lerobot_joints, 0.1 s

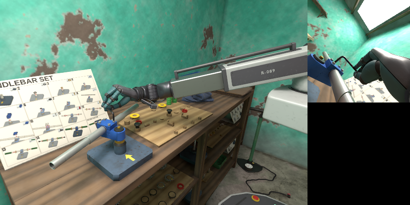R joints -46 74 187 111 -55 -125, 458 688 170, 0 87 -49, -19 48 85, 1, tips 15 38 122, 23 56 121, 5 52 122, -8 29 64, -17 31 57. Torso joints 687. Base. Camera -169 892 433, 78 -52 -36, -55 -83 2
{"j1.pos": -45.9, "j2.pos": 73.5, "j3.pos": 187.5, "j4.pos": 111.0, "j5.pos": -55.4, "j6.pos": -124.8, "grip.pos": 1, "thumb_x.pos": 14.6, "thumb_y.pos": 38.5, "thumb_z.pos": 122.1, "index_x.pos": 23.4, "index_y.pos": 56.0, "index_z.pos": 121.5, "middle_x.pos": 5.0, "middle_y.pos": 52.3, "middle_z.pos": 122.4, "ring_x.pos": -7.8, "ring_y.pos": 28.8, "ring_z.pos": 63.8, "little_x.pos": -17.5, "little_y.pos": 30.6, "little_z.pos": 57.0, "t1.pos": 686.9, "forward.pos": 0.0, "left.pos": 0.0, "turn_left.pos": 0.0}

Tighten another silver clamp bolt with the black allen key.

{"j1.pos": -45.7, "j2.pos": 73.1, "j3.pos": 190.4, "j4.pos": 111.4, "j5.pos": -55.4, "j6.pos": -122.4, "grip.pos": 0, "thumb_x.pos": 14.4, "thumb_y.pos": 51.6, "thumb_z.pos": 117.0, "index_x.pos": 22.9, "index_y.pos": 51.8, "index_z.pos": 120.7, "middle_x.pos": 5.2, "middle_y.pos": 44.4, "middle_z.pos": 118.4, "ring_x.pos": -8.3, "ring_y.pos": 28.7, "ring_z.pos": 62.9, "little_x.pos": -16.1, "little_y.pos": 30.6, "little_z.pos": 58.3, "t1.pos": 686.9, "forward.pos": 0.0, "left.pos": 0.0, "turn_left.pos": 0.0}
